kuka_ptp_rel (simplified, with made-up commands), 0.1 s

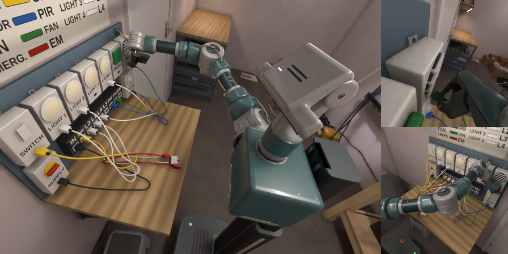R joints 116 54 -120 64 -117 79 -67, 653 -544 245, 36 -7 -93, -10 -99 4, 8, tips 15 31 124, 15 63 125, 7 45 63, -10 43 56, -22 42 51. Torso joints 696. Base. Camera 253 312 738, 3 -71 -71, -97 -19 15

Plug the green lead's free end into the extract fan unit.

PTP_REL {A1 -0.04, A2 -0.08, A3 0.02, A4 -0.19, A5 0.04, A6 -0.05, A7 -0.10}
GRIP(0.0)
